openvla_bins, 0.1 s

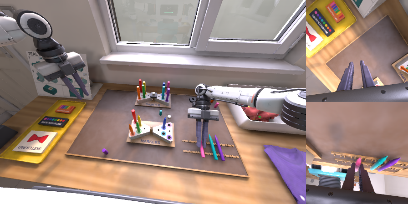R 227 200 480, -9 99 -10, 99 8 -7, 12. L -322 -33 466, 0 68 73, 58 -60 55, 21. Base. Camera 528, 0 -68 -73

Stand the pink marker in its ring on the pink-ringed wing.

127 121 122 140 128 125 0 128 128 128 128 128 128 41 128 128 128
